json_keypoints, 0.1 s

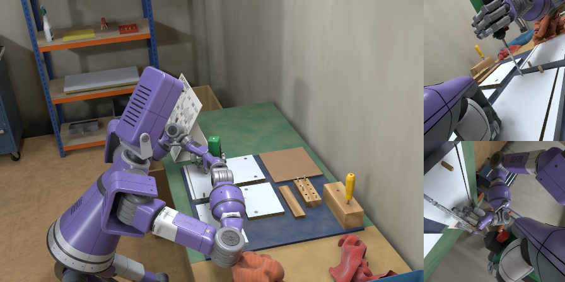R 430 149 1028, 64 77 -7, -77 64 -3, 0, tips 15 43 120, 21 56 120, 4 48 121, -12 52 117. L 379 280 879, 19 -30 -94, -69 64 -34, 0, tips 21 -44 80, 17 -49 125, 6 -44 74, -10 -40 66. Base. Camera 135 -1438 1999, 14 86 -49, 98 -20 -6
{"right": {"points": [353.7, 56.6, 1035.9, 438.0, 142.1, 1028.3, 422.7, 154.9, 1027.7], "thumb": [15.4, 43.1, 120.4], "index": [21.5, 56.3, 120.4], "middle": [4.2, 47.8, 121.3], "ring": [-11.7, 51.9, 117.3]}, "left": {"points": [356.3, 315.4, 991.1, 372.0, 286.0, 875.5, 385.8, 273.2, 882.3], "thumb": [21.3, -44.3, 80.4], "index": [17.0, -48.9, 124.8], "middle": [5.9, -43.8, 74.2], "ring": [-9.8, -40.0, 65.7]}, "base": [0.0, 0.0, 0.000]}

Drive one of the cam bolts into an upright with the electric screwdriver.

{"right": {"points": [354.6, 57.1, 1033.7, 438.9, 142.6, 1025.2, 423.5, 155.4, 1024.6], "thumb": [16.8, 74.3, 103.3], "index": [20.5, 42.6, 115.6], "middle": [5.4, 40.4, 118.0], "ring": [-12.1, 49.1, 116.0]}, "left": {"points": [357.5, 315.5, 983.3, 371.6, 286.8, 867.2, 385.5, 274.0, 873.8], "thumb": [21.4, -43.7, 80.6], "index": [18.0, -40.9, 121.8], "middle": [5.7, -43.6, 74.2], "ring": [-9.9, -40.0, 65.7]}, "base": [-0.1, 0.1, 0.000]}
